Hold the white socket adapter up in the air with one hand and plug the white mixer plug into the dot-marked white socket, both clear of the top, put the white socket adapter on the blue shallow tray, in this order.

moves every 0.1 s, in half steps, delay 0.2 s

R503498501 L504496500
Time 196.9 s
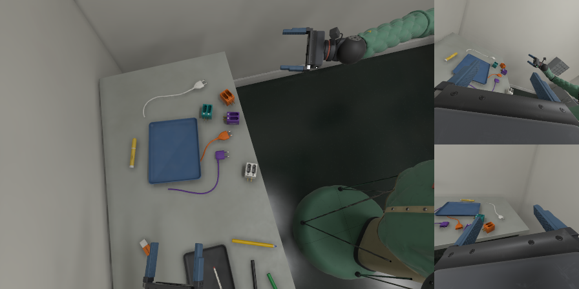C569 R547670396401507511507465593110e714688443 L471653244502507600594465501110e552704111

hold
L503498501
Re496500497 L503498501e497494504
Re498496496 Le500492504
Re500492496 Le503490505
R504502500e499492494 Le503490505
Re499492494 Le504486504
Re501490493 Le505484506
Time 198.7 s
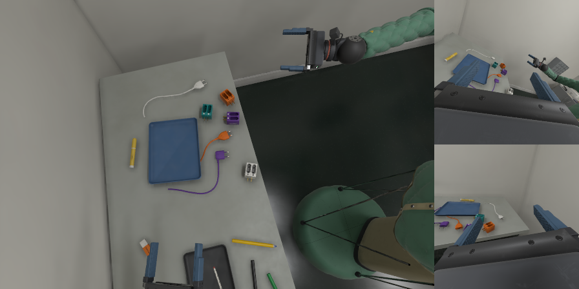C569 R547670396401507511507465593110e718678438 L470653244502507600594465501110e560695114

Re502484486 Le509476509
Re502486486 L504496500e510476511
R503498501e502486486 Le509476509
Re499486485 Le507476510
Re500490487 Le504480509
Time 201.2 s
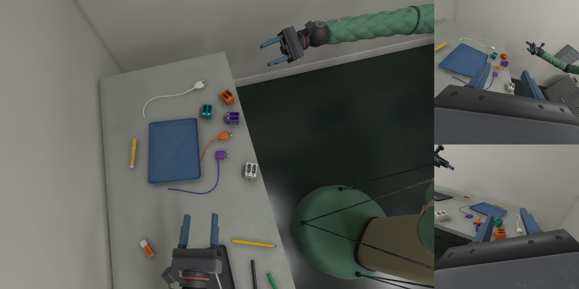C569 R533678397412496452459456580056e707673431 L484664261504521598595470503066e564678115

R436536501516494465500e406454527 L534522537491502504500
R440532501518500464500e412454522 L535522534491502504500
R445528501518502464500e411448520 L534524532491502504500
R447528502515506463500e411432522 L535526534492504506500
R449528501515508463500 L535528534492504506500
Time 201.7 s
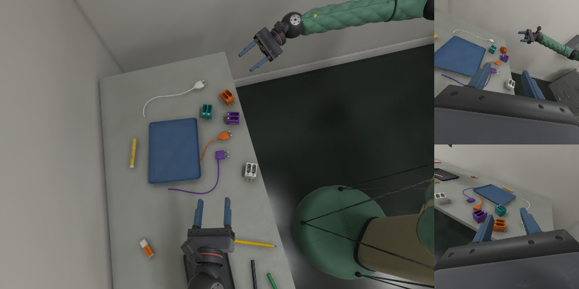C569 R516688397421525443438460568056e685662438 L492670272505529596596474503066e559674115

R452526502516510465500 L534530532492504506500
R454524503518510464500 L533532530492504506500
R457522499516512465500 L534532528492506506500
R456522502516512465500 L536534527493506508500
R459524503516512465500 L535536525493506508500
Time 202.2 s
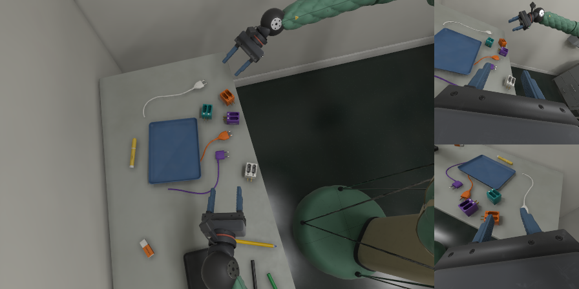C569 R502696397431556454432472567056e663643443 L500679280506536593598479502066e556674118

R458520501516512465500 L533538526493506508500
R460520500516514465500 L531538522493508508500
R460520500516514465500 L531540518494508510500
R461518502517512467500 L530542516494508510500
R461518502517512467500 L532544515494508510500
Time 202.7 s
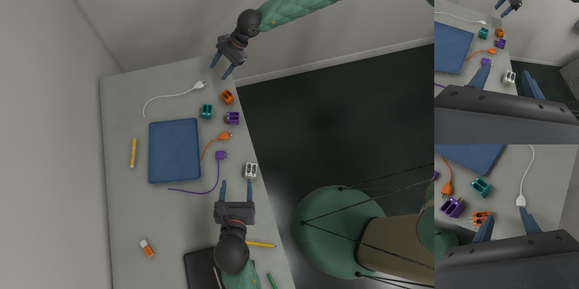C569 R490703398449580470432484572056e640631439 L509689287509542590599486497066e554678122

R462518501517512467500 L530542516496508509500
R462518499516512465500 L530542516496508509500
R462516501516512465500 L528540515496508509500
R464518500517512467500 L526536512495508507500
R464516500516512470500 L523530511495506507500
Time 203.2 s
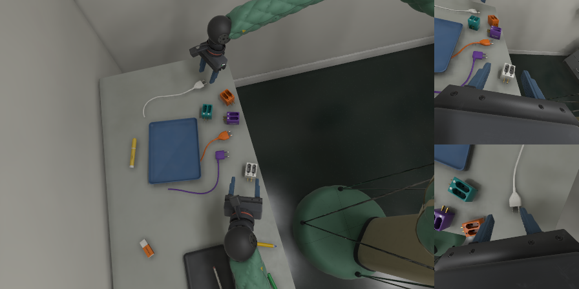C569 R478709398474596487437493577056e614624428 L516701291512547587599494490066e555683126

R468514498514510470500 L520524508496504506500
R475510499513508476500 L517518507498504505500
R484506499509506482500 L513512504497504504500
R494502501504504491500 L509504504
R500500500 L506500504
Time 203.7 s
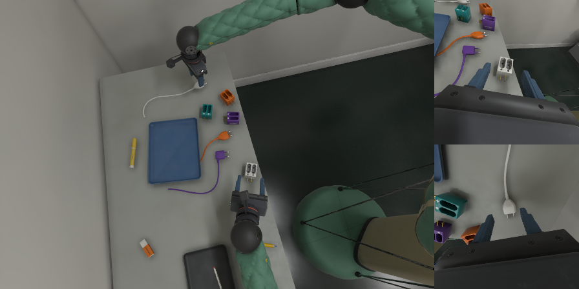C569 R469713398500600501444499583056e591623409 L521710294513551585599499485066e556686128

hold
R504498498500500500500
R502498499
L502498499
R503496501
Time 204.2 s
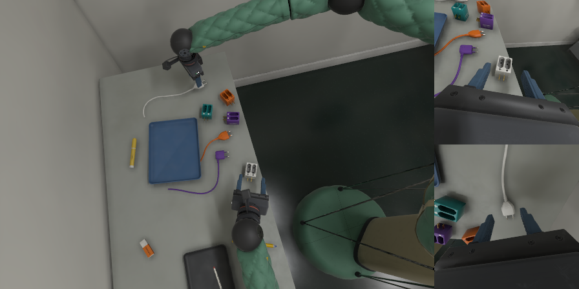C569 R468714398505600503445500584056e588623405 L522711295514552584599500484066e556687129

L504496498
L504494500
hold
hold
hold
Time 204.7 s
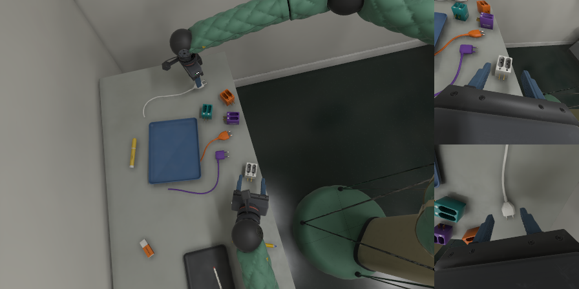C569 R467714398505600503445500584056e587623405 L522711294514552584599500484066e556687129

R503518501 L502524508
R501540502500502500500 L500548518
R501550502 L503558528
R499540503 L501548529
R503534501 L505534529
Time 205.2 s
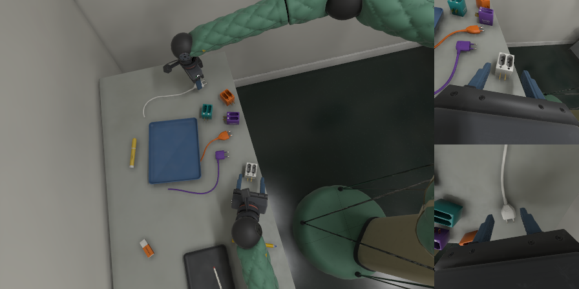C569 R467720398505600503446500584056e587626403 L522718297514552584599500484066e557690131

R504526500 L507520528
R505512502 L506508517
hold
L503498501
hold
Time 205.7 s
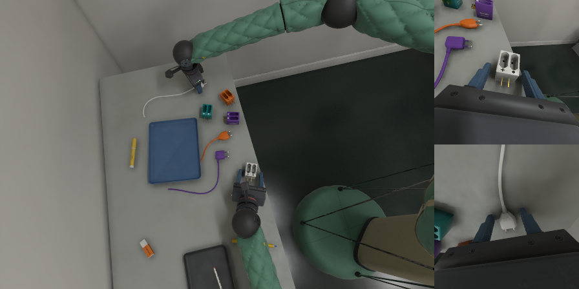C569 R467727399505600503446500584056e586631400 L522725303514552585599500484066e558697138

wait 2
R504496500
R506494499
hold
R504494500
hold
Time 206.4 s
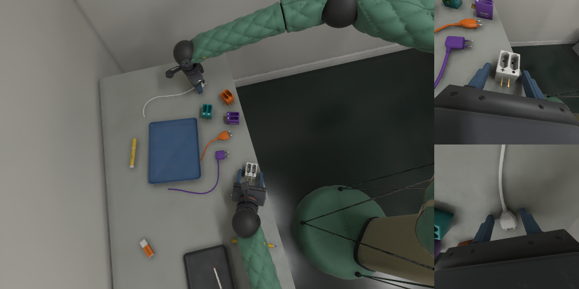C569 R467727399505600503446500584056e586631401 L522725303514552584599500484066e558697138

R503496501
hold
R500496500
hold
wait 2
R503498501500500500460 L503496501500500500460
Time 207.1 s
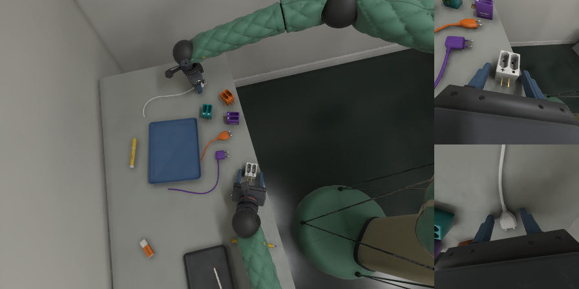C569 R467727399505600503446500584056e586631401 L522725303514552584599500484066e558697138

R503498501500500500460 L503496501500500500460
R504496498500500500460 L503498501500500500460
R504496500500500500460 L502498499500500500460
R503496501500500500465 L502498499500500500490
L503498501500500500490
R504482498501500502500 L503484501500500500490
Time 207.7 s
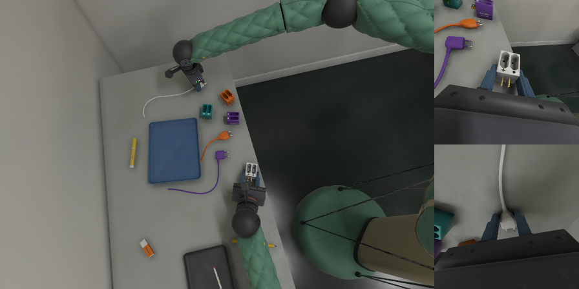C569 R467727399505600503446500584034e585631400 L522725303514551585599500484039e558697138

R503456496499500503500 L503454501
R498426492496502504500 L495426503499498498500
R492404479488504508500 L475410508498494492500
R487400464486506512500 L452416515497486486500
R480402452483506515500e501470506 L430438521494480479500
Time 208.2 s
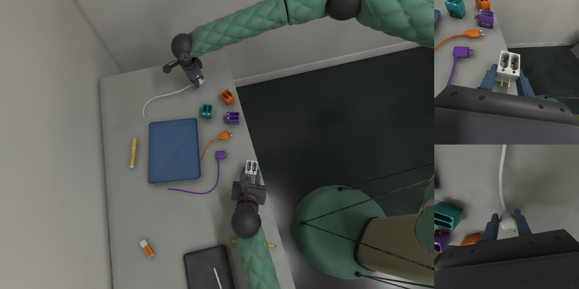C569 R466717397503600501447500585034e587627403 L521714303514552584599498485039e556695137

R473410437479506517500e495478498 L414456525494476474500
R466422428478508518500 L408468526493476472500
R461436417478508518500 L411472527493476472500
R457444410479508520500 L412474526493474472500
R458450407479508520500 L414474525494474474500
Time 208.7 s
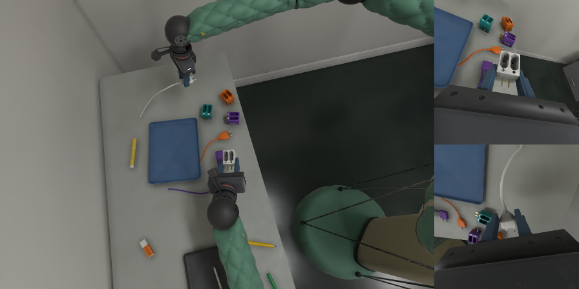C569 R459695382488598485452508587034e590618408 L500702309510554584597476504039e546693147

R457452405476508519500 L412474526494474474500e461508569
R456454408476506519500 L412472526493476472500
R455452406479506520500 L412472526493474472500
R455452406479508520500 L414472525493474472500
R455452406479508520500 L414474525493474472500
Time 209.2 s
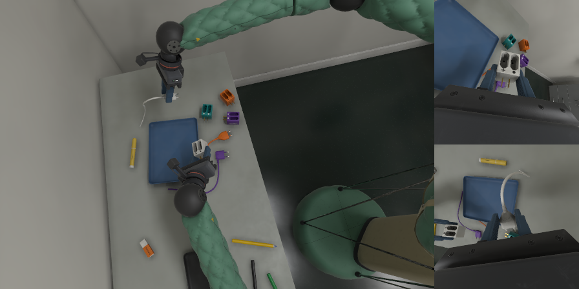C569 R446683358471590467455518588034e587620405 L476696316505557582584454527039e535694162

R456454408479508520500 L418474523494476474500
R456452408479508520500 L420474522493478477500
R464462415479508517500 L433478518495480480500
R477478427483506515500 L450482516496484484500
R495500445487504511500 L465486511496488488500
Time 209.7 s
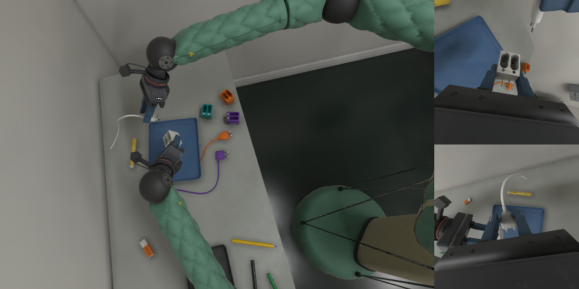C569 R434671333455577454458527587034e581623397 L454690322503561579563438546039e524690177

R511518472495502507500 L485490505
R516522492e496524488
R512510501498500501500e493514486
R506500499e488512481 Le501508520
hold
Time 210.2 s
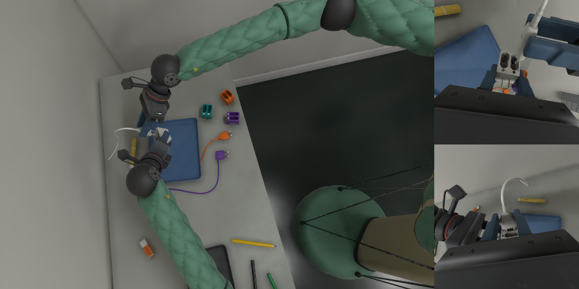C569 R433674324449570450458531586034e581628395 L447688324501562578555434551039e521687183

hold
hold
hold
hold
hold
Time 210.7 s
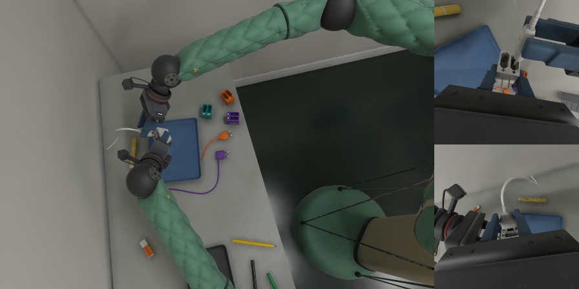C569 R433674324449570450459531585034e581628396 L447688324501562578556434551039e521688184

R510502502
R517508503
R522512504501498502500
R520510504
R513506504
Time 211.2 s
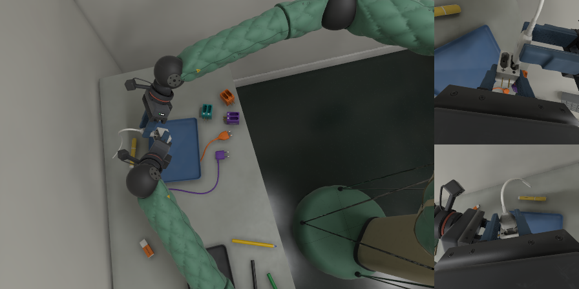C569 R435676324449569450458531585034e582629397 L447688324501562578556434551039e521688184

hold
R504496498
hold
hold
hold
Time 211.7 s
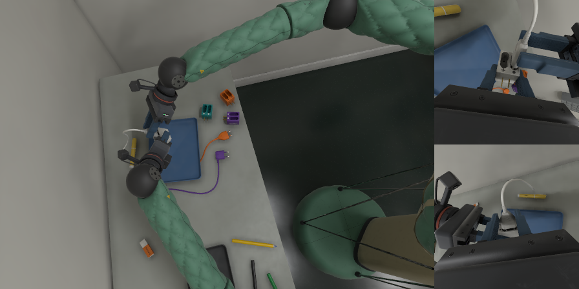C569 R436678324449569449458531585034e584630398 L447688324501562578556434551039e521688183

R505494502
hold
hold
hold
hold
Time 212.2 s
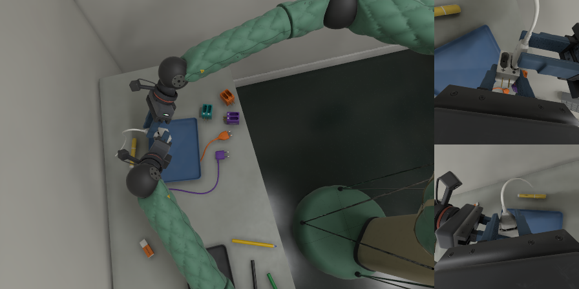C569 R437677324449569449458531585034e584630399 L447688324501562578556434551039e521688184

hold
R504496500501500497500
R506498499501498497500
R512502501
R515508504
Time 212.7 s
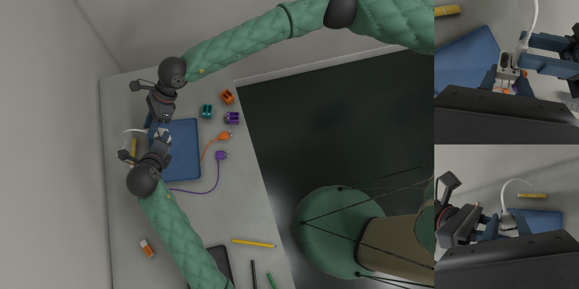C569 R437677324450570450458531585034e583630398 L447688324501562578556434551039e521688183

R518510504
R521514503
R522514504
R524516504
R524516504
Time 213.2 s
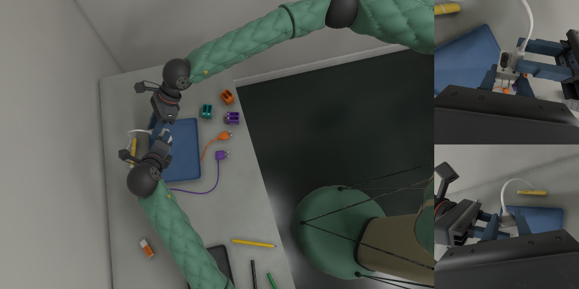C569 R440680325450570449457531585034e585631400 L448689324502563578556435551039e521688184

R526518503
hold
hold
R504498498
R496490497
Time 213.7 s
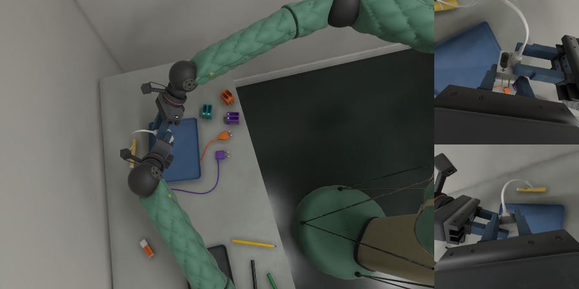C569 R442682325448569449457531585034e588633403 L449690324503563578556435551039e521688184

R492486497
R492486497
R496486500
hold
hold
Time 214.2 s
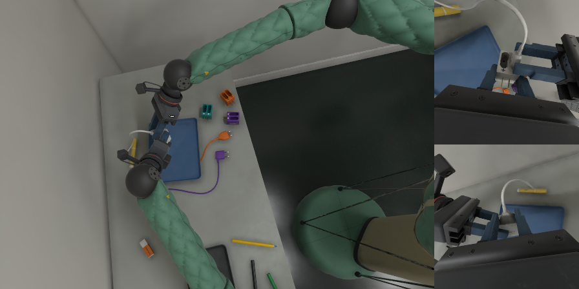C569 R440681325451571449457531585034e586631400 L447688324501562578555434551039e521688184

hold
R515506504498502501500
R527516504
R527516504498502501500
R516508501
R503496496
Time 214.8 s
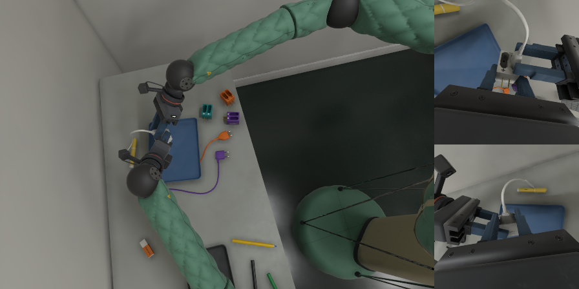C569 R442682325449569449458531585034e587632402 L448689324503563578556434551039e521688184

R491486496
R487482496
R489482496
R496484500
R498486501
